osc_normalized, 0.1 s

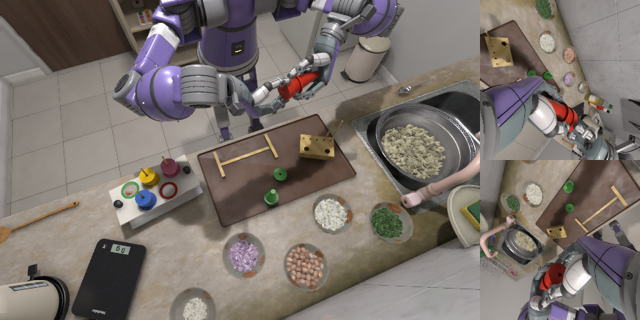R 465 -29 398, -17 99 0, 2 1 -100, 43, tips 16 17 124, 24 74 125, 6 75 125, -10 40 63. L 459 4 400, 20 -98 -5, -46 -14 87, 32, tips 14 -23 124, 24 -69 125, 6 -71 125, -10 -43 56. Base. Camera 814 -256 855, -42 13 -90, 34 94 -2

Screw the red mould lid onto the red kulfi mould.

[0.001, 0.001, 0.003, 0.022, -0.121, 0.000, 0.44, 0.001, 0.016, -0.010, -0.001, -0.014, -0.006, 0.001, -0.013, -0.007, 0.000, 0.000, 0.000, 0.001, -0.001, -0.002, -0.043, 0.244, 0.001, 0.65, 0.000, 0.000, 0.000, 0.000, 0.000, 0.000, 0.000, 0.000, 0.000, 0.000, 0.000, 0.000, 0.000, 0.000, 0.000]
